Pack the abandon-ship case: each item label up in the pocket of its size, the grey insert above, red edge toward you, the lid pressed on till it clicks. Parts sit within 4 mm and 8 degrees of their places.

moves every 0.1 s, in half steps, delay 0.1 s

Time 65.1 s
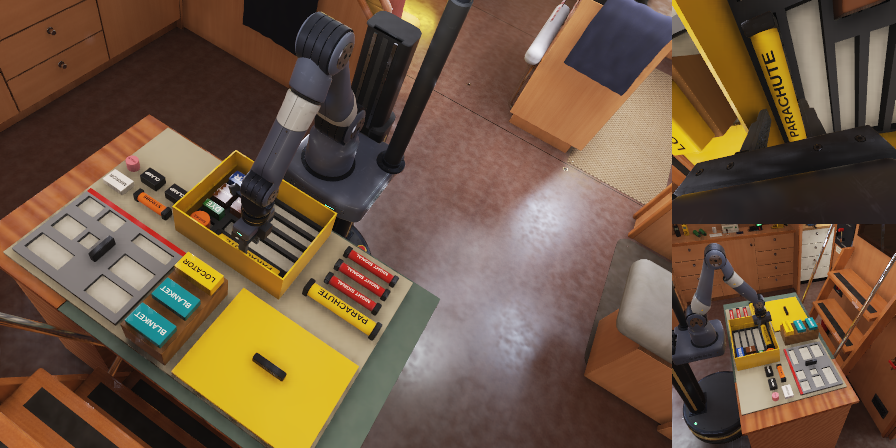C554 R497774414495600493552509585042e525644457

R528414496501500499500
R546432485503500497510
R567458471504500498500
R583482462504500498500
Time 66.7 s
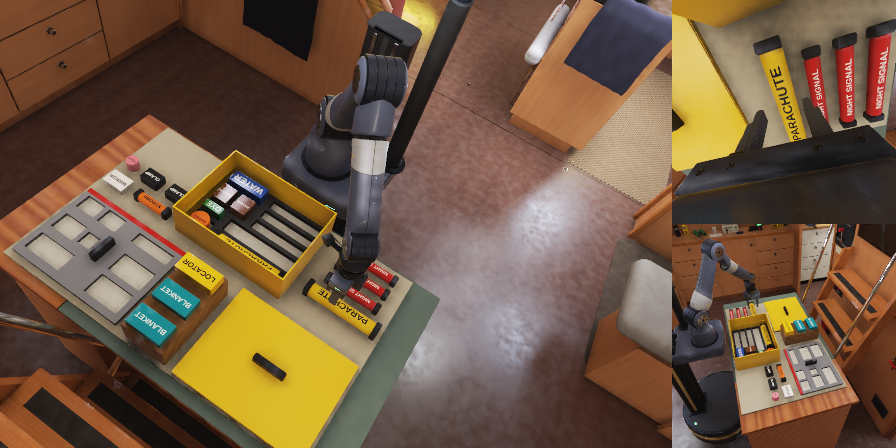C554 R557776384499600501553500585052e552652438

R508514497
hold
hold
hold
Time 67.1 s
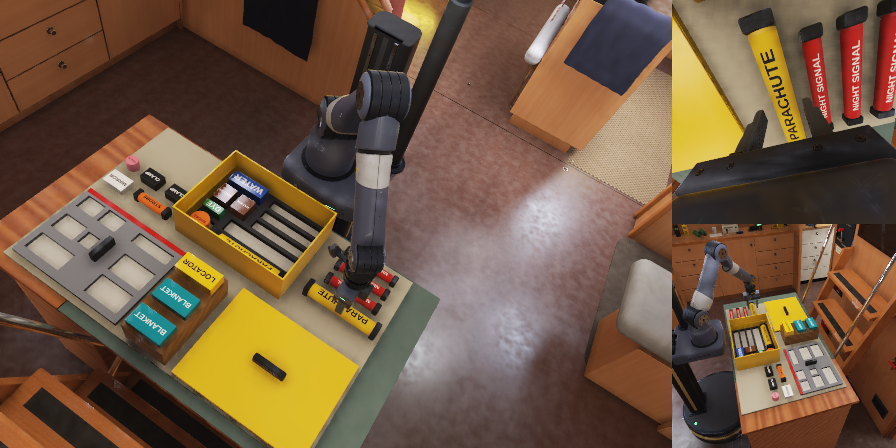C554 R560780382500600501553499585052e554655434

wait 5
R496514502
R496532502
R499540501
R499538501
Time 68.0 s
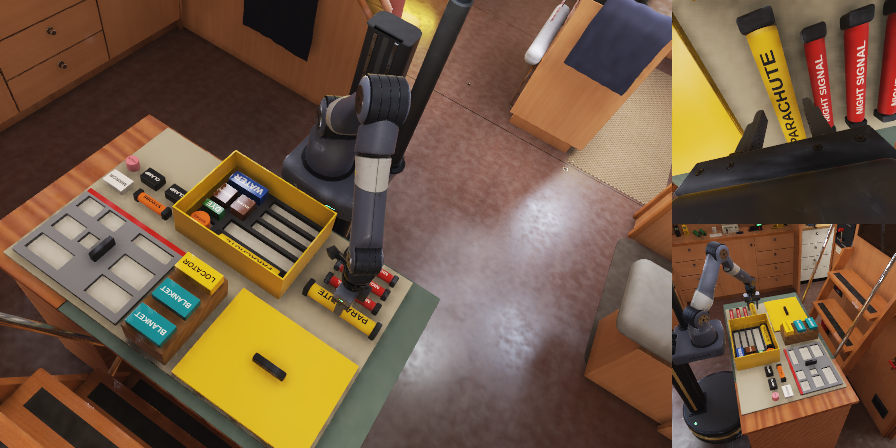C554 R560783382500600501553499585052e554657432

R499528501
R499518501500502500480
R500508503
R500504503
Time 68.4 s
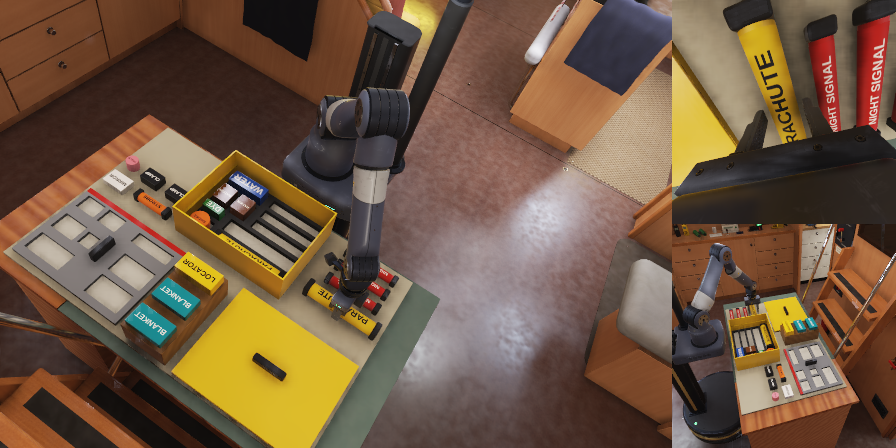C554 R560790382500600501553499585052e555661427

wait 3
R499500501500500500493
R499500501500500500504
hold
hold
R497478503
R497452503
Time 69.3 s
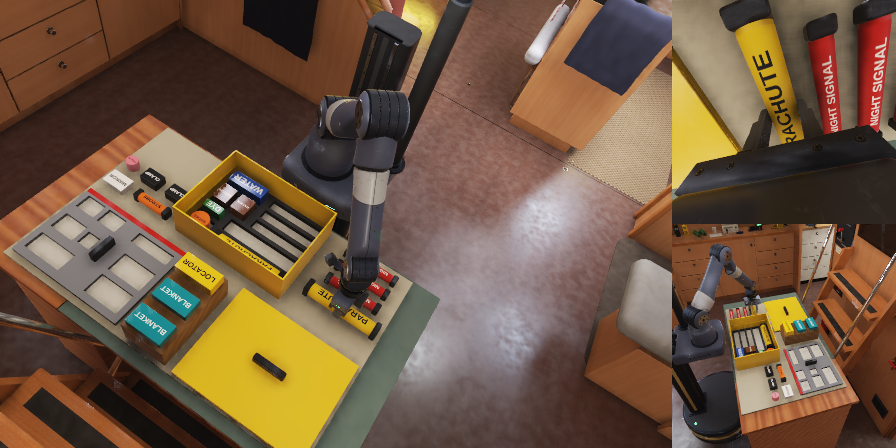C554 R560791382500600501553499585038e555661427

R499422501
R499402504
R492392509
R480402517
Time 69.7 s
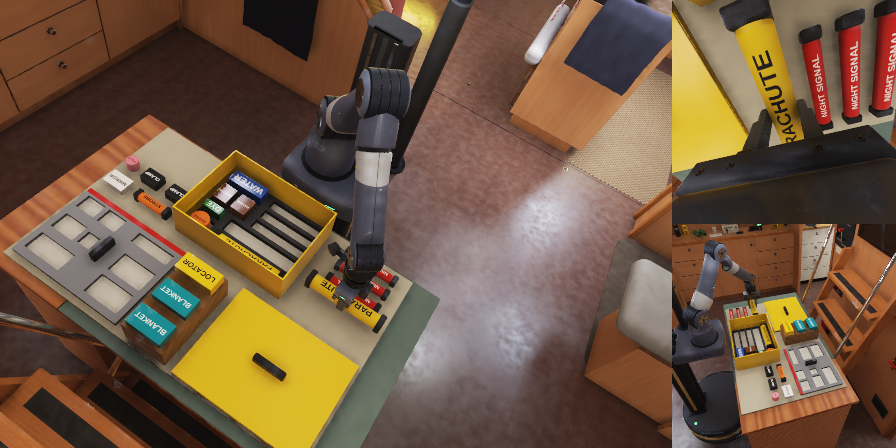C554 R560776382500600501553499585038e554653437

R458420532
R434442548
R421466558
R415484564
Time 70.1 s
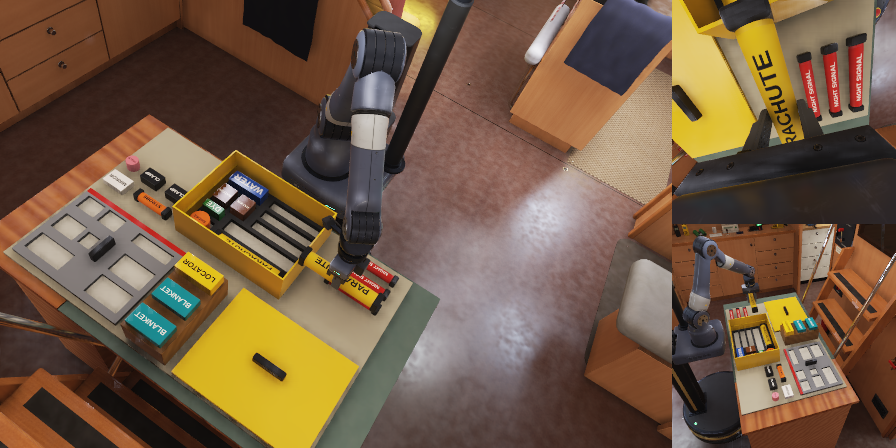C554 R551759389501600501553499585038e549644452

R413494566
R410498567
R411498565
R411500565
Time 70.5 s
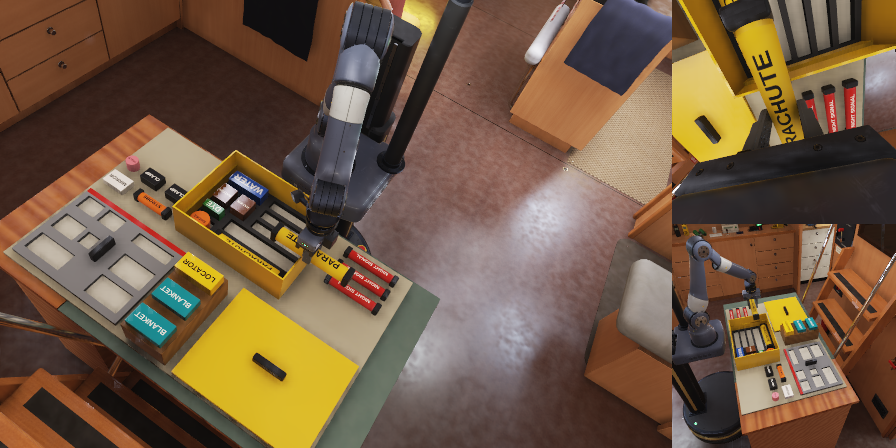C554 R532756403501600501553499585038e542639463

R412502564
R414504565
R419514562
R429526552
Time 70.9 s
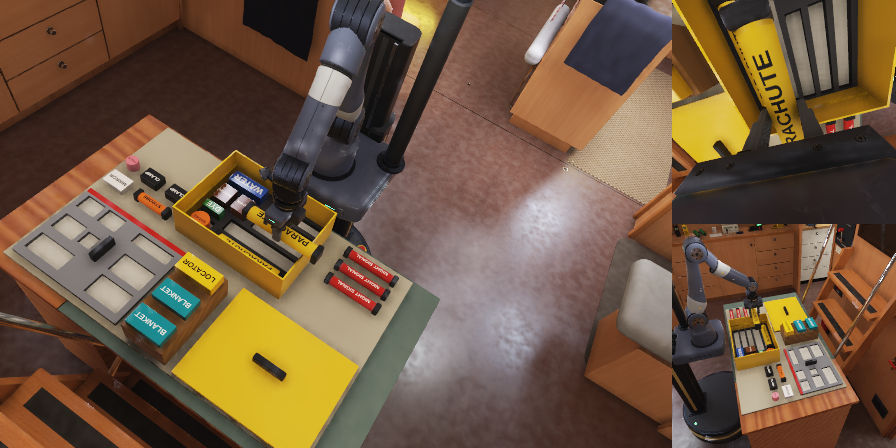C554 R514757417501600501553499585038e538638470

R453548533
R478568515
R493584505
R499586501
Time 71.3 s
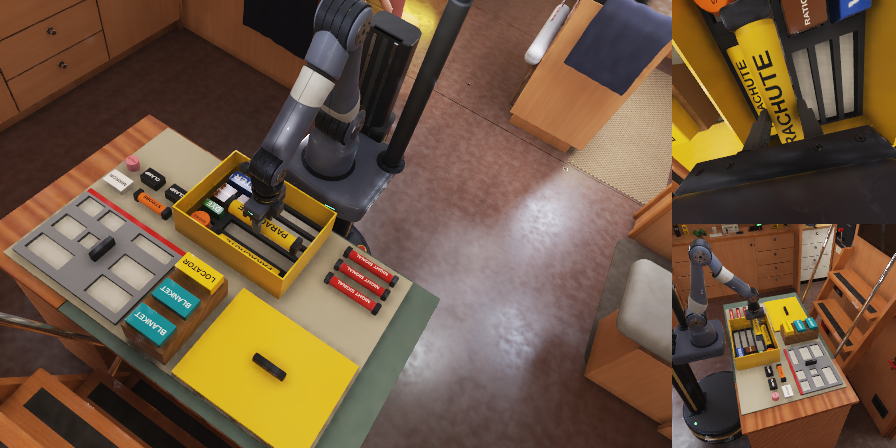C554 R503767424501600501553499585038e530640465

R500568500
R501542501
R500516503
R500504503
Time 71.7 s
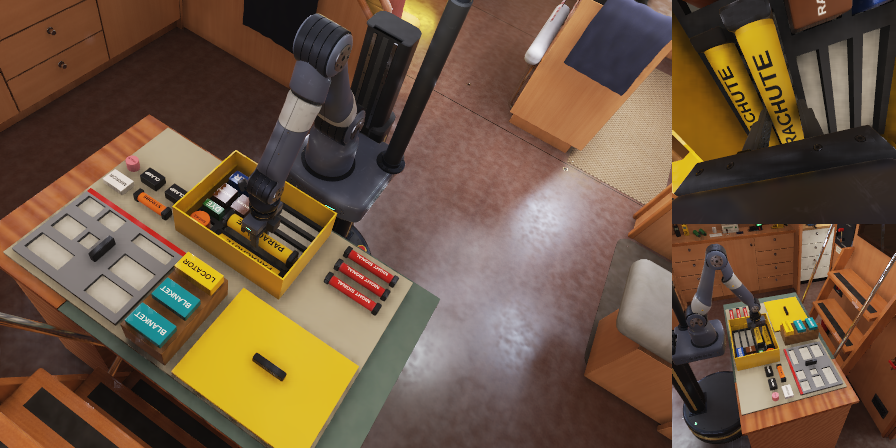C554 R503782424501600501553499585038e522647453

hold
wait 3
R500500500
R500504500
R500508500
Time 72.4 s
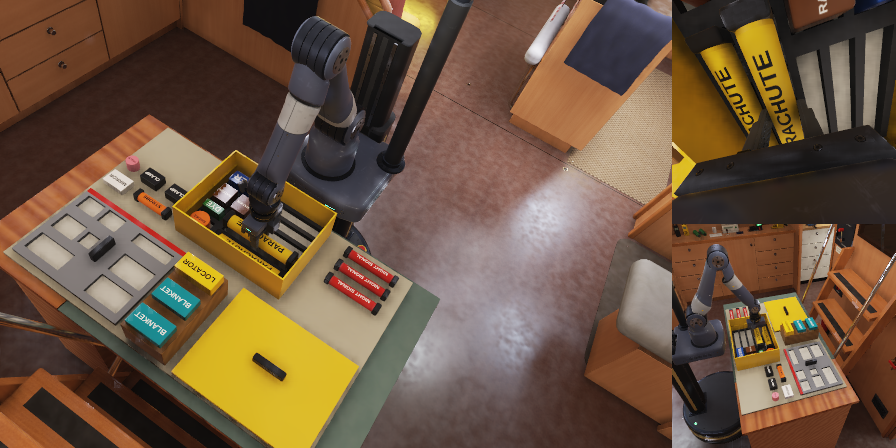C554 R503783424501600501553499585038e522647452

R500508500
R501506501
R500506503
R500506503
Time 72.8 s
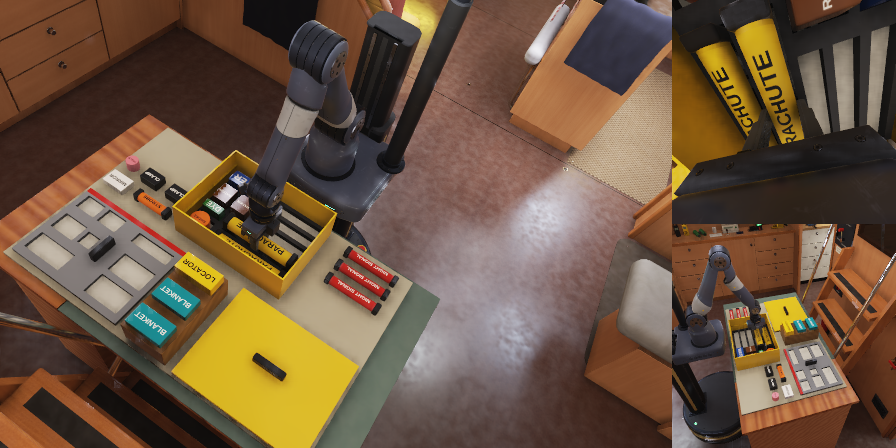C554 R503785424501600501553499585038e521649451

R499506501
R500506500
R500508500
R500508503
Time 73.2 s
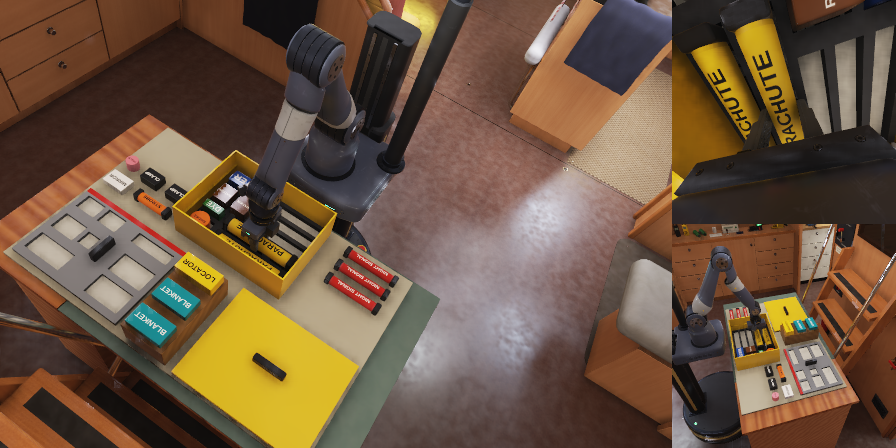C554 R503787424501600501553499585038e520650449

R500506503
R500504503
hold
hold
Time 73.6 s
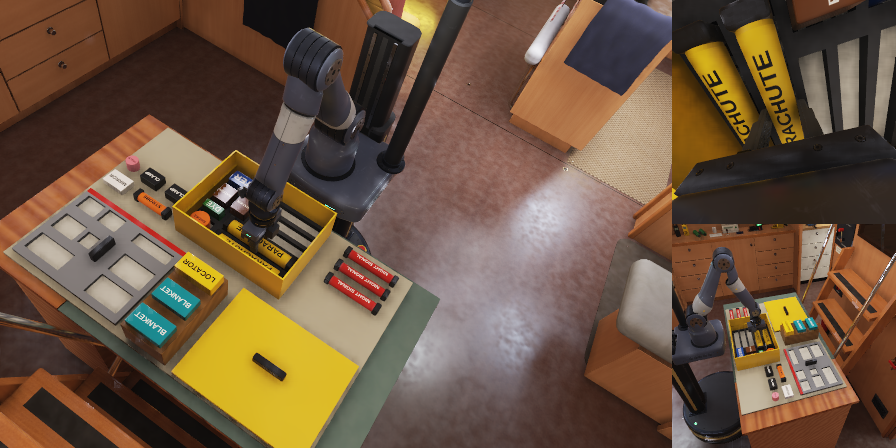C554 R503789424501600501553499585038e519651447

R500498500
hold
R500498500501500501510
R500498503501500501504
hold
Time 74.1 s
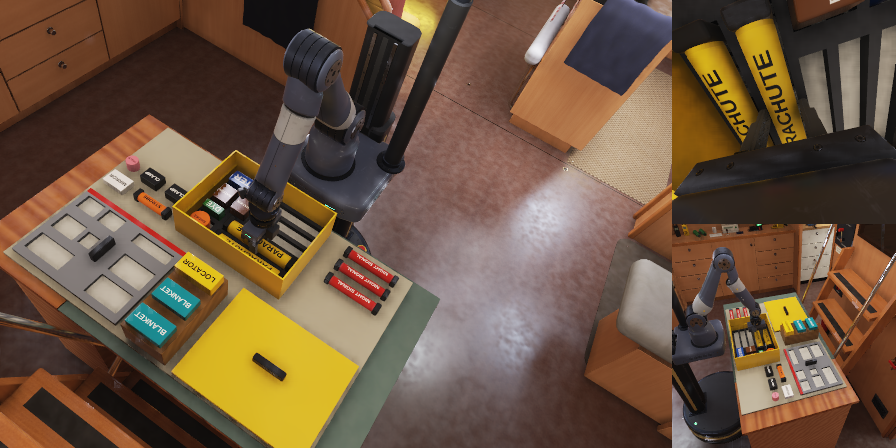C554 R503789424500600501553499585043e519651447

hold
hold
hold
R499476501
R500450503
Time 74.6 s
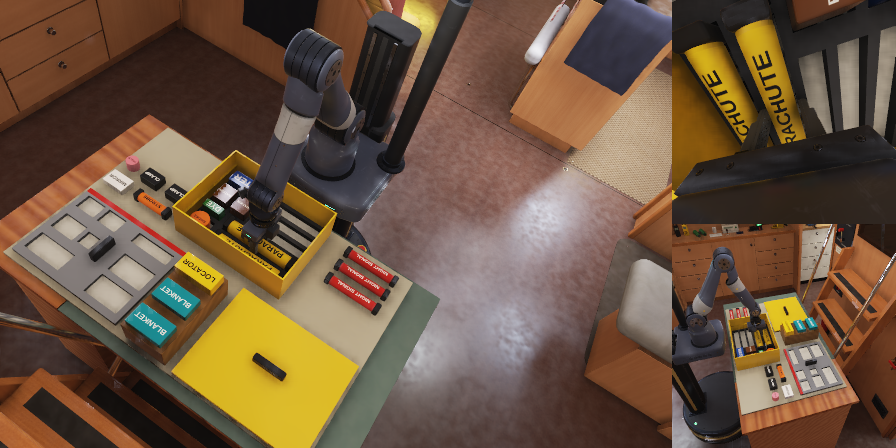C554 R503789424500600502553498585042e519651447

R509424502
R523408499501500499500
R546410494
R570426491503500497497
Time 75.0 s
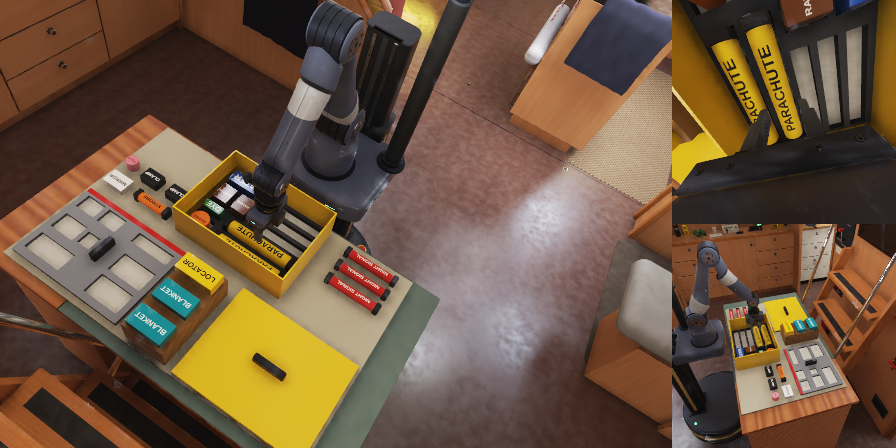C554 R507771424500600502553498585042e528642460

R593446490
R601466489503500497500
R608484488504500496500
R611496488504500496500
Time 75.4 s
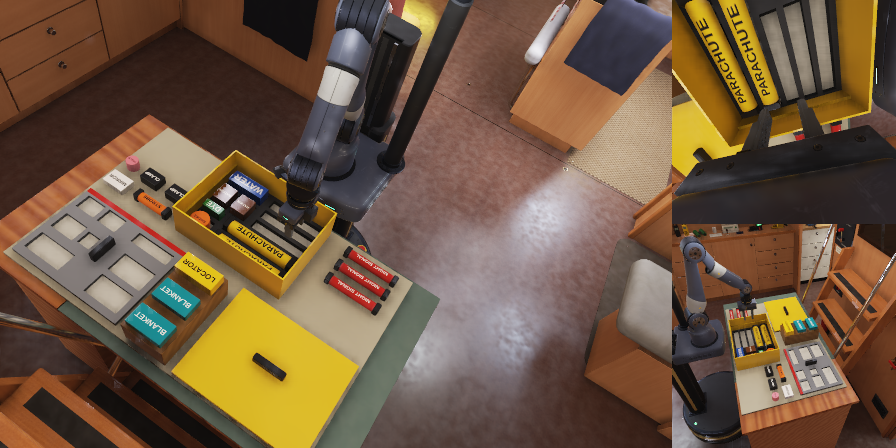C554 R527761421501600504553496585039e540637471

R611506488
R610514489503500497500
R607524489503500494500
R607532489503500494500
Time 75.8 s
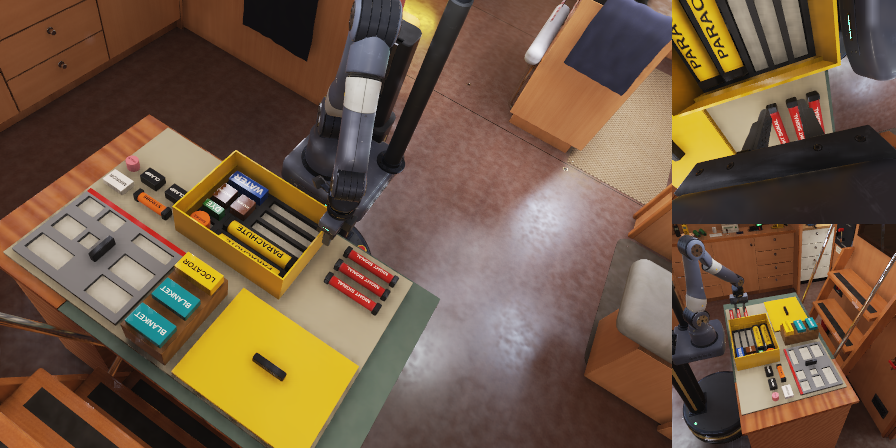C554 R551763419502600506553493585039e547637468

R603540491
R600548491501500496500
R589560494
R571564497503500497500
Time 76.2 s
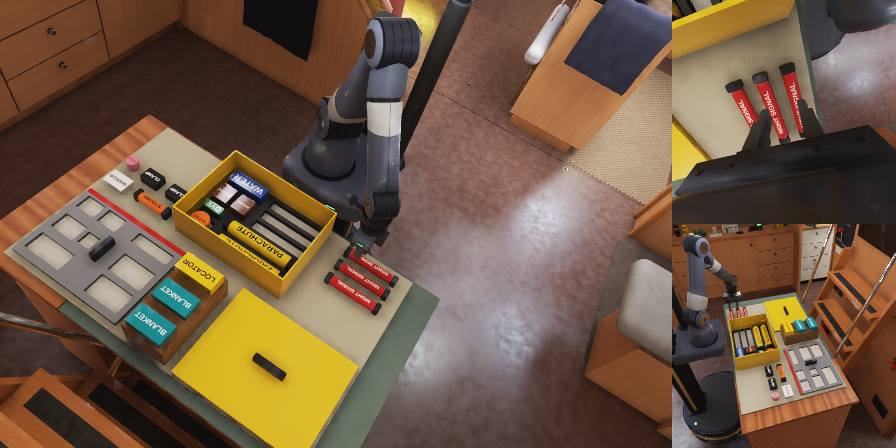C554 R573772416504600508553491585039e556641457

R544554499503500497500
R520540502
R506522503
hold
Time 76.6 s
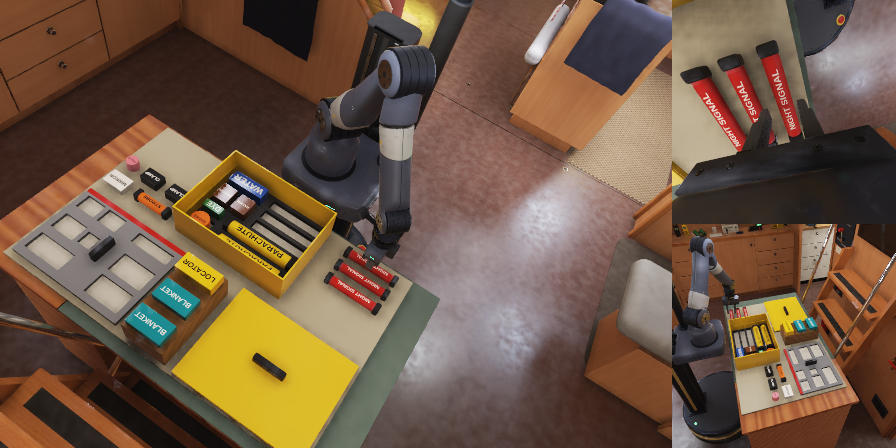C554 R581783416505599509553489584039e565648447

hold
hold
R500514503
R500526503
R500532503
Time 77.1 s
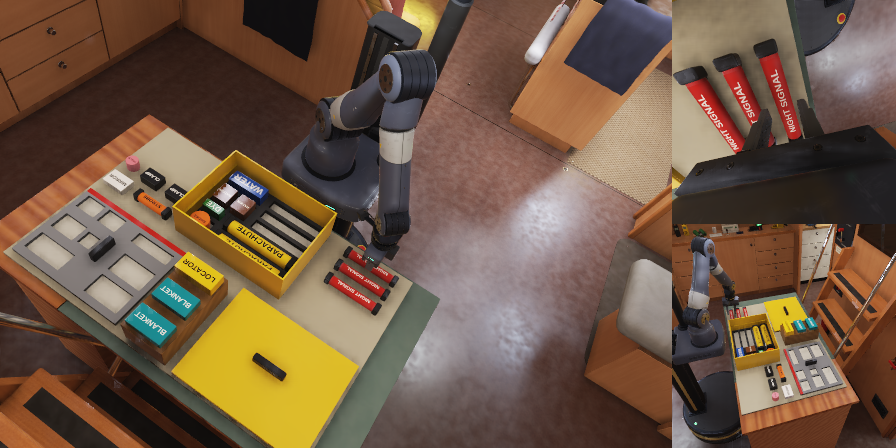C554 R581785416505599509553489584039e565649445

R500532506
R500526506
R500516503500500500481
R499508501
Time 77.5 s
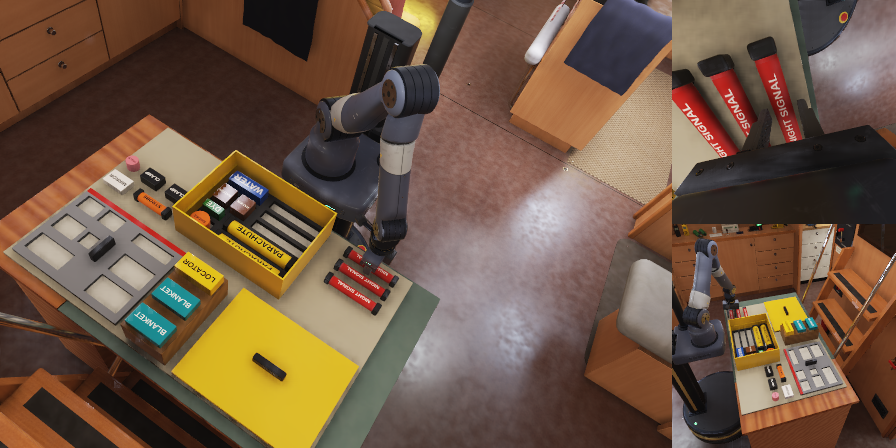C554 R582791417505599509553489584039e568653439

R499504501
hold
hold
hold
R499500501500500497493
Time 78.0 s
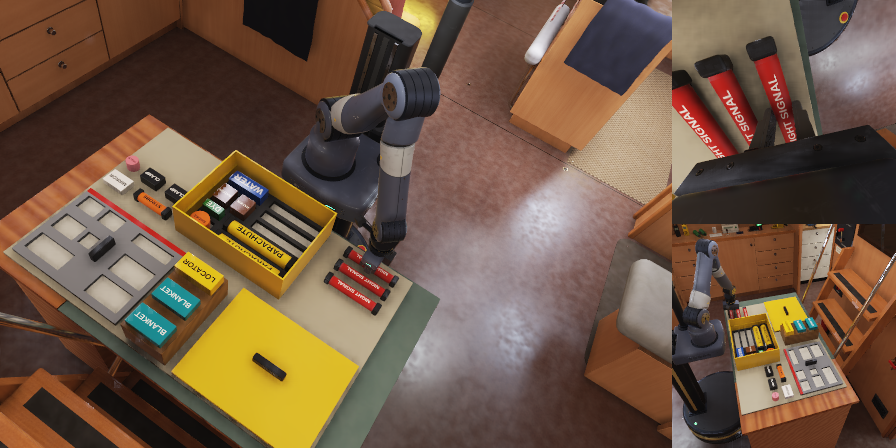C554 R582792417505599509553489584025e568654438

R499500501500500497504
R499500501500500500500
hold
hold
R499478501
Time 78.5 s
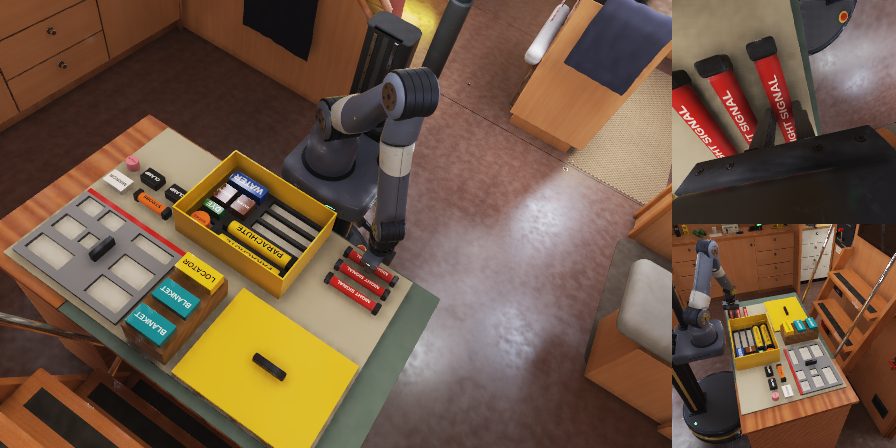C554 R582792417506599509552489584025e568654438

R497452503
R492426506
R485406511
R472398515
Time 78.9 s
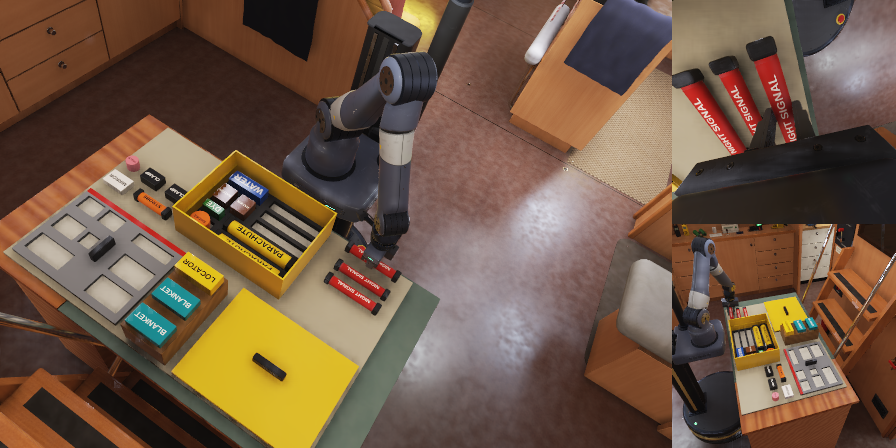C554 R581783417506599509552489584025e565648446

R459406522
R441418530
R427432536
R417448544
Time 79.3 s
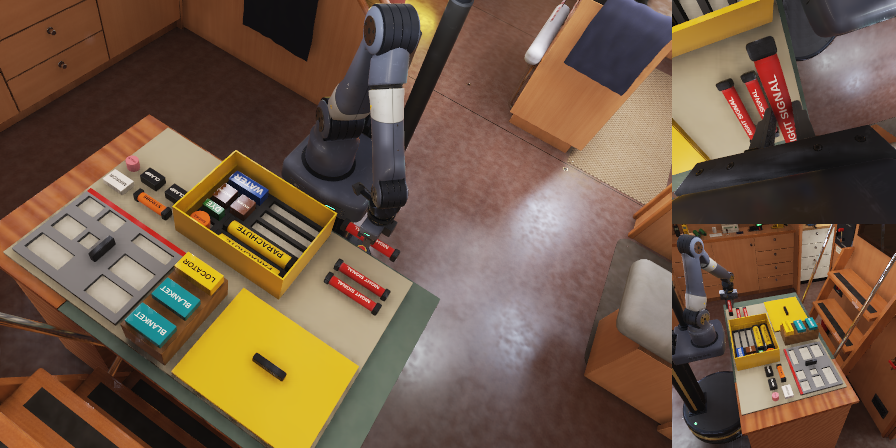C554 R572762422506599509553489584025e554638468

R412462547
R406476547
R402486549
R400496550
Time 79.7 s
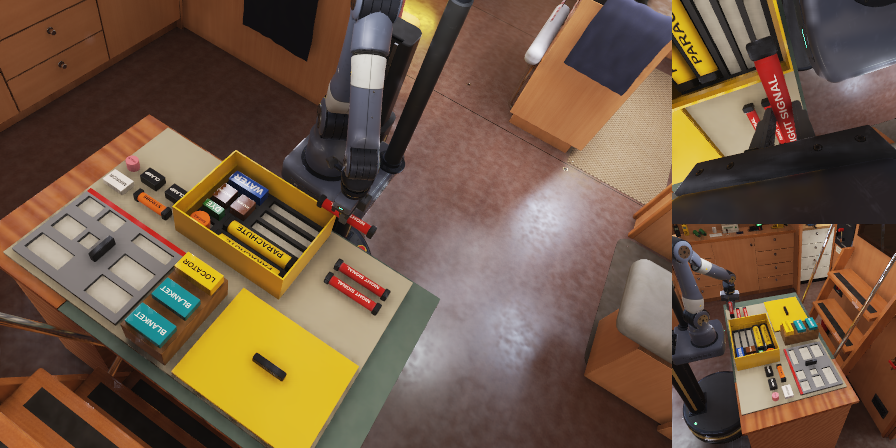C554 R554753432507599509552489584025e548635485

R405506551
R413526548
R423548543
R446574532
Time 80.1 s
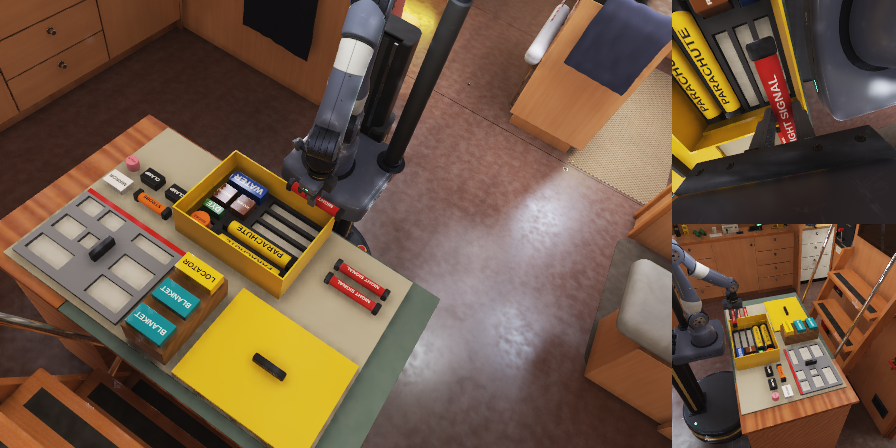C554 R536754441507599509553489584025e547635492

R474590522
R492596515
R501592511
R502570507
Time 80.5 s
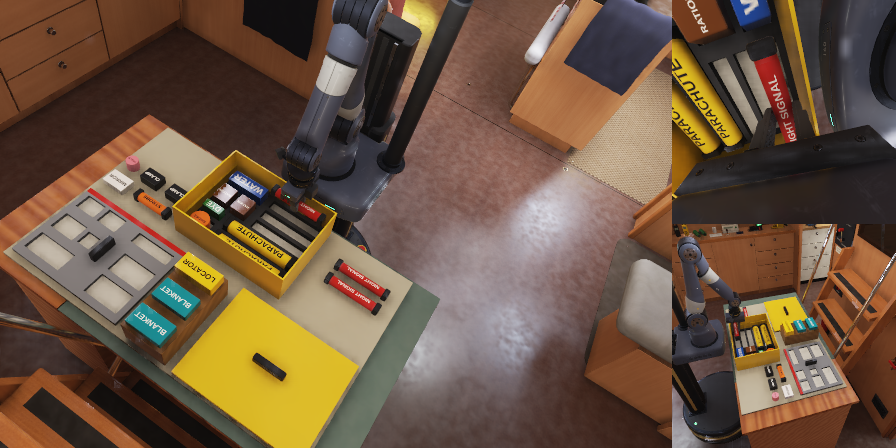C554 R527771448506599510553488584025e538637472

R502542504
R502518504
hold
hold
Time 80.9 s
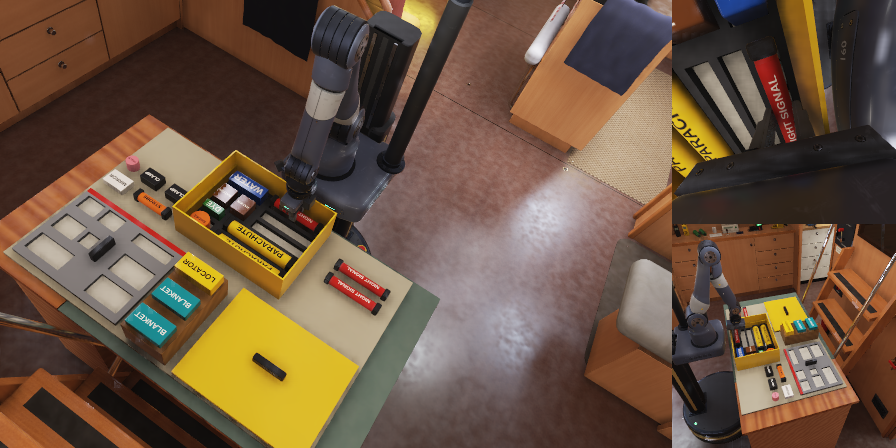C554 R527784449506599510552489584025e530643457

hold
R500502500
R501506501
R500510503
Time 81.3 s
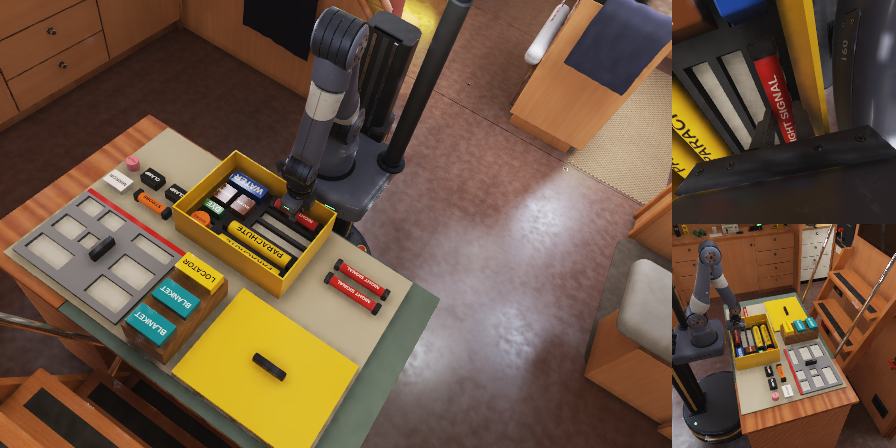C554 R527785449506599509552489584025e530643457

R500510503
R500508500
R500508500
R499510501
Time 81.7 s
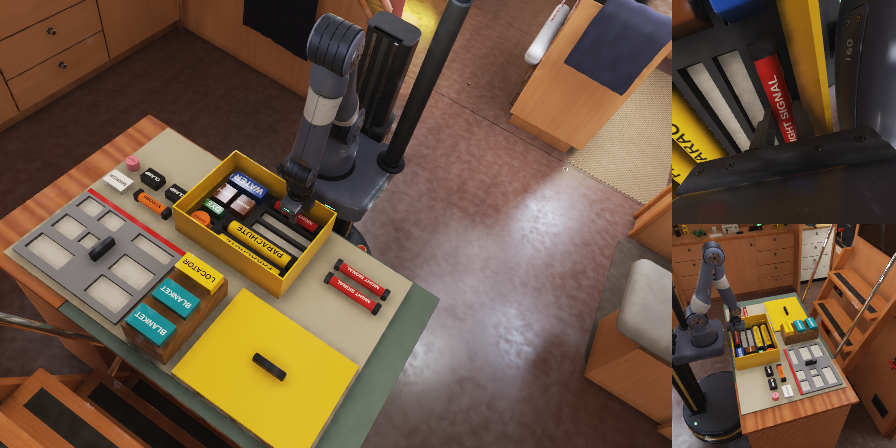C554 R527787449506599510552489584025e529645454

R499510501
hold
R500502500
hold
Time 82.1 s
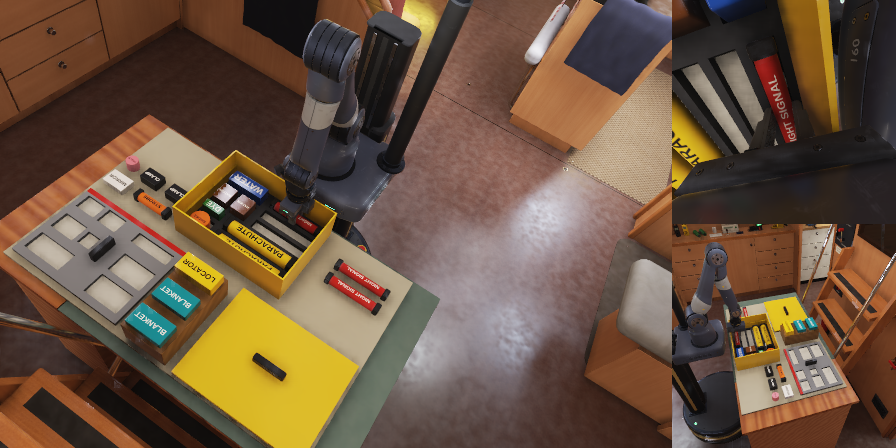C554 R527789449506599510552489584025e527646451

hold
hold
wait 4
R501500501499500499510
R501500501499500499504
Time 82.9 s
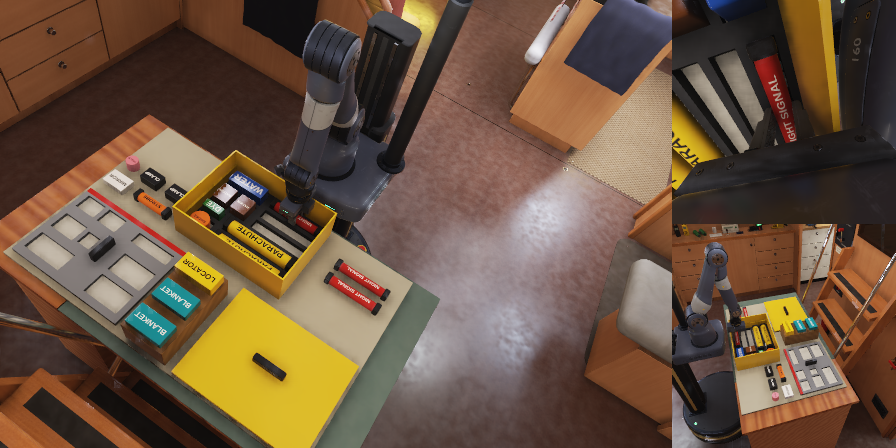C554 R527789449506599509552489584026e527647450

hold
hold
hold
hold
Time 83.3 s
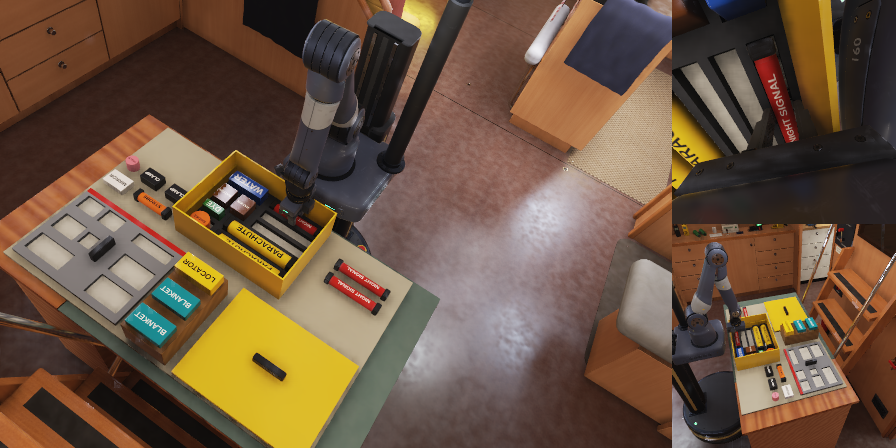C554 R527789449507599509552489584029e527647451

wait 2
R497480500
R496458499
R496430496
R495410493
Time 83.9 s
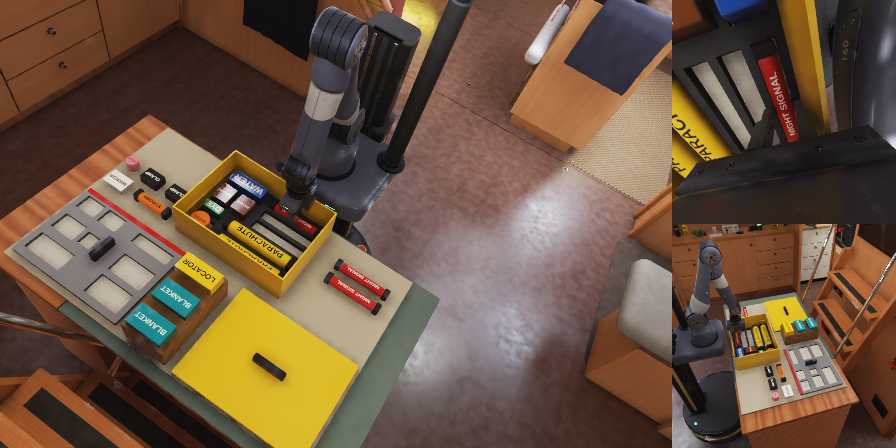C554 R527785449507599509552489584029e530643457

R494400492
R497402489500500500500
R508410480499500501500
R524424468499500501510
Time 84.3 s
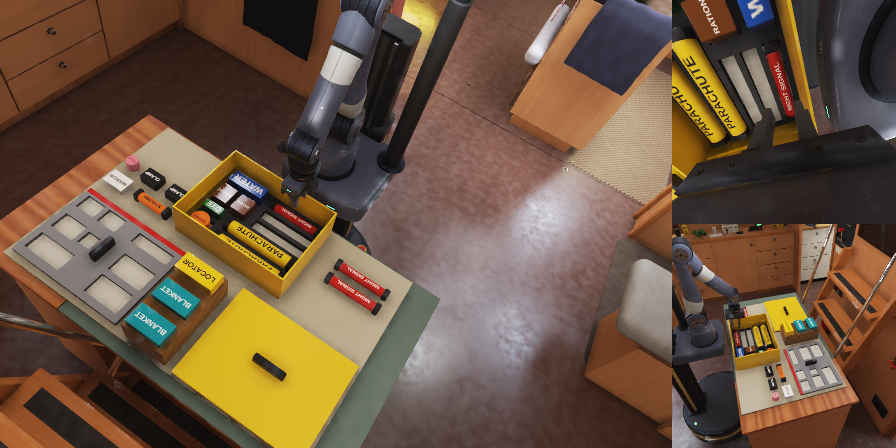C554 R526764447506599508552490585029e543635483

R545452454499500501500
R561480445497500500500
R572506438497500500500
R576526437497500500500
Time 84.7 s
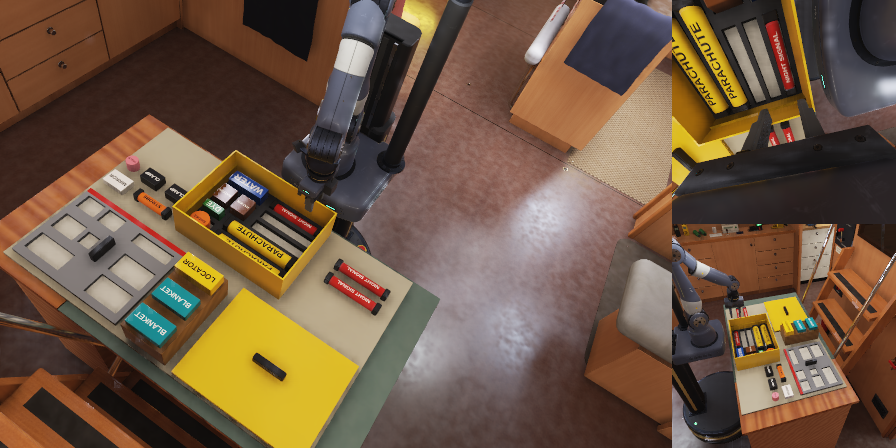C554 R537753436504600506553492585039e547635492

R575538438497500500500
R572544441496500502500
R572550444
R570554447494502500500
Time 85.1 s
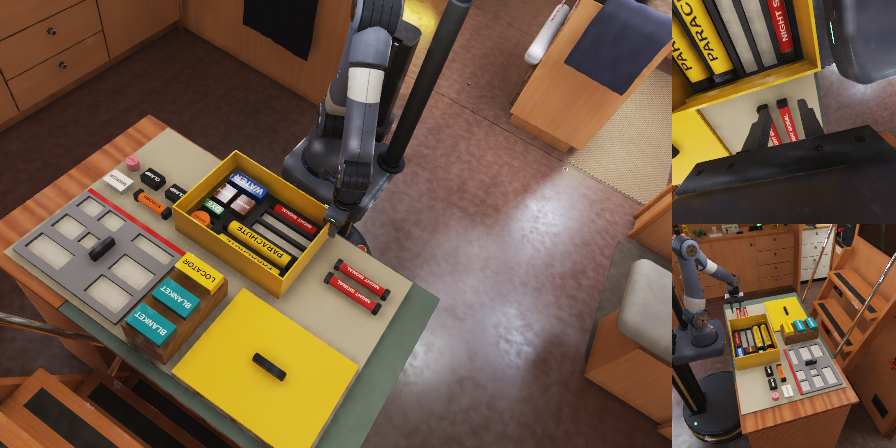C554 R553761423502600505552495585039e548636475

R570558447
R567560450497500500500
R561562453496500502500
R553560459
